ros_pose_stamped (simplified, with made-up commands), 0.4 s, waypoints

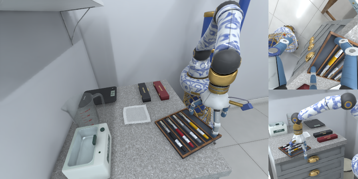R 566 171 20, -1 1 -100, 81 -59 -2, 127, tips 0 -71 146, 62 37 146, -63 36 146. Camera 1015 185 438, -62 -56 -54, -61 78 -12
pose: {position: {x: 0.5658, y: 0.1706, z: 0.0200}, orientation: {x: -0.891, y: -0.454, z: 0.004, w: 0.009}}
gripper: {position: 0.1272}
thumb: {thumb_x: 0.0000, thumb_y: -0.0707, thumb_z: 0.1465}
index: {index_x: 0.0616, index_y: 0.0370, index_z: 0.1465}
middle: {middle_x: -0.0626, middle_y: 0.0362, middle_z: 0.1464}

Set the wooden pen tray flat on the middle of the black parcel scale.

pose: {position: {x: 0.5432, y: 0.2047, z: 0.0166}, orientation: {x: -0.930, y: -0.367, z: 0.006, w: 0.016}}
gripper: {position: 0.1225}
thumb: {thumb_x: 0.0000, thumb_y: -0.0711, thumb_z: 0.1468}
index: {index_x: 0.0626, index_y: 0.0340, index_z: 0.1462}
middle: {middle_x: -0.0587, middle_y: 0.0302, middle_z: 0.1473}
